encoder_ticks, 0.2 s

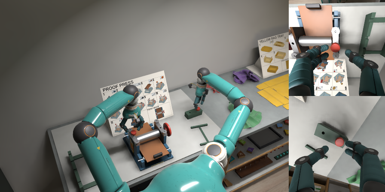R joints 113 100 -80 80 -76 95 -107, 497 -524 98, 0 0 -100, 40 -92 0, 42, tips 0 -30 145, 12 29 146, -12 29 146. L joints 157 43 -99 87 -49 87 150, 451 -15 210, 0 0 -100, 18 98 0, 42, tips 0 30 145, 12 -29 147, -12 -29 147. Torso joints 376. Base. Camera -372 443 1177, 65 -42 -63, -54 -84 0
3332,3188,1139,2958,1180,3130,828,42,0,-30,145,12,29,146,-12,29,146,3835,2539,925,3040,1495,3035,3751,42,0,30,145,12,-29,147,-12,-29,147,376,0,0,2048

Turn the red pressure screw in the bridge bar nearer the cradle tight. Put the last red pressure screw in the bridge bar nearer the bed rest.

3314,3179,1134,2945,1180,3109,813,41,0,-29,145,12,27,146,-12,28,146,3827,2531,922,3043,1492,3029,3756,40,0,28,145,12,-27,147,-12,-27,147,376,0,0,2048
